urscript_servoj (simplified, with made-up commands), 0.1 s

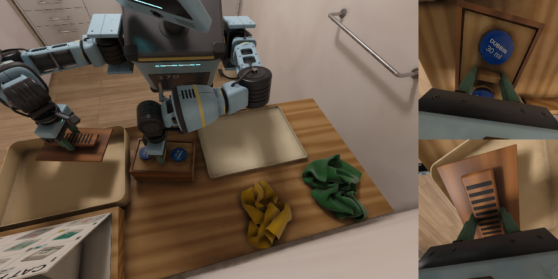R joints 118 77 -70 122 97 -103 -38, 411 -377 941, 2 1 -100, 99 -11 2, 50. L joints 134 0 -98 85 -77 83 -15, 468 -76 898, 0 0 -100, 99 -14 0, 49. Torso joints 337. Base. Camera 815 31 1519, -53 9 -84, 11 99 4
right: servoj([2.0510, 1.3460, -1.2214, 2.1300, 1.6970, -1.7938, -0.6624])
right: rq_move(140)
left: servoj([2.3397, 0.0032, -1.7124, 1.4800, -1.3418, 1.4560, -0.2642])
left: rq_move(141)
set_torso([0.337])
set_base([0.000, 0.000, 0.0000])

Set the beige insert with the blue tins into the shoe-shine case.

right: servoj([2.0522, 1.3458, -1.2204, 2.1300, 1.6982, -1.7956, -0.6619])
right: rq_move(163)
left: servoj([2.3369, 0.0032, -1.7145, 1.4813, -1.3453, 1.4530, -0.2666])
left: rq_move(164)
